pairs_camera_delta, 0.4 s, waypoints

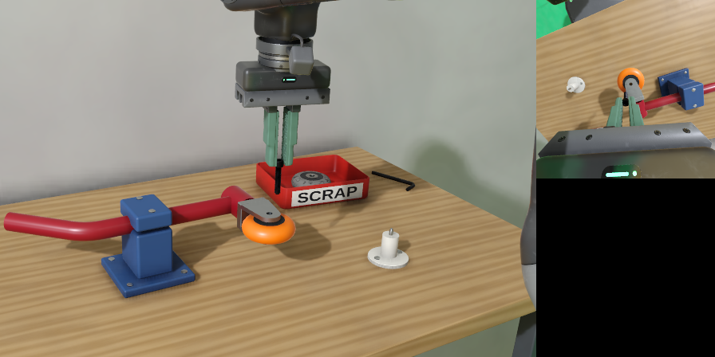R 15 -30 880, -4 93 38, -96 7 -27, 10. Base. Camera 476, 4 -93 -37

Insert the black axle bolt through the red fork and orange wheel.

position x=-10 y=+6 z=-15 rotation rx=+0.0 ry=-0.2 rz=-0.2 grip=-10 | base forward=+0 left=+0 turn_left=+0.0
